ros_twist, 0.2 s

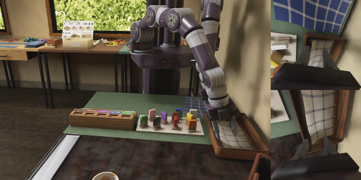R 579 9 71, 15 26 -95, 29 91 30, 50. L 397 74 71, 10 28 -95, 32 90 30, 47. Base. Camera 1214 -480 525, -91 20 -36, 22 98 0

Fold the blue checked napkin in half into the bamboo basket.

right_twist: {linear: {x: -0.035, y: 0.005, z: 0.084}, angular: {x: -0.21, y: 0.11, z: -0.04}}
right_gripper: {position: 0.055}
left_twist: {linear: {x: -0.037, y: 0.002, z: 0.085}, angular: {x: -0.24, y: 0.08, z: 0.00}}
left_gripper: {position: 0.056}
cmd_vel: {linear: {x: 0.000, y: 0.000}, angular: {z: 0.00}}
